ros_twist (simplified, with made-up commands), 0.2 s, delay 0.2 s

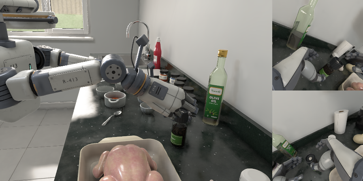R 710 -79 152, 26 70 -66, 94 -35 -1, 59, tips 15 12 124, 24 85 125, 6 85 125, -10 40 65, -21 39 59. L 707 30 73, 30 -90 -33, -95 -32 0, 71, tips 15 -4 124, 21 -90 126, 4 -90 125, -12 -89 122, -27 -92 108. Camera 731 -617 388, -25 91 -35, 96 27 3

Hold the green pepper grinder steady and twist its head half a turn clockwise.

right_twist: {linear: {x: 0.015, y: 0.049, z: -0.063}, angular: {x: 0.00, y: 0.00, z: 0.00}}
right_gripper: {position: 0.062}
right_thumb: {thumb_x: -0.005, thumb_y: -0.047, thumb_z: 0.001}
right_index: {index_x: 0.002, index_y: 0.017, index_z: 0.000}
right_middle: {middle_x: 0.000, middle_y: 0.018, middle_z: 0.000}
right_ring: {ring_x: 0.001, ring_y: 0.000, ring_z: 0.005}
right_little: {little_x: -0.001, little_y: 0.000, little_z: 0.005}
left_twist: {linear: {x: 0.019, y: -0.076, z: -0.020}, angular: {x: 0.00, y: 0.00, z: 0.00}}
left_gripper: {position: 0.067}
left_thumb: {thumb_x: -0.002, thumb_y: 0.035, thumb_z: 0.000}
left_index: {index_x: 0.000, index_y: -0.008, index_z: 0.000}
left_middle: {middle_x: 0.000, middle_y: 0.000, middle_z: 0.000}
left_ring: {ring_x: 0.000, ring_y: 0.000, ring_z: 0.000}
left_little: {little_x: 0.000, little_y: 0.000, little_z: 0.000}
